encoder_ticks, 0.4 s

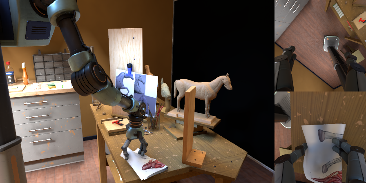R joints -18 29 76 34 -64 22, 258 -435 799, -6 3 -100, 86 -51 -7, 65, tips 0 -42 146, 12 39 146, -12 41 146. L joints 14 125 137 -55 76 -51, 313 327 1377, 0 0 -100, 0 -100 0, 126, tips 0 75 145, 12 -74 147, -12 -74 147. Torso joints 939. Camera -561 -846 1353, 87 42 -25, 43 -90 -1
1848,2377,2911,2433,1324,2303,65,0,-42,146,12,39,146,-12,41,146,2205,3471,3612,1420,2908,1462,126,0,75,145,12,-74,147,-12,-74,147,939

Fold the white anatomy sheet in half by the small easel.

1873,2376,2880,2450,1296,2280,47,0,-36,145,12,34,146,-12,36,146,2204,3477,3612,1424,2904,1460,126,0,75,145,12,-74,147,-12,-74,147,939
